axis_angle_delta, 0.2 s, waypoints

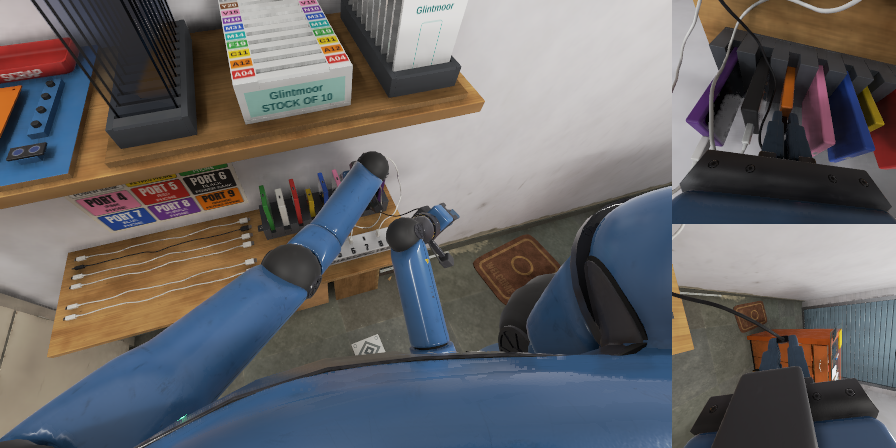R 406 -415 194, 31 -81 -51, 8 -51 86, 15. L 621 -221 141, 51 0 -86, -1 100 0, 9. Base. Camera 91 -17 840, 50 -14 -85, -27 -96 0

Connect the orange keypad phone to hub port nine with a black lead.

right position: 0.2 -0.1 -0.1; rotation: 0.33 0.94 -0.02 0.2; gripper: 0.0
left position: 0.1 0.1 -0.9; rotation: 0.13 0.99 -0.04 0.8; gripper: 0.0
base: 0.0 0.0 0.0
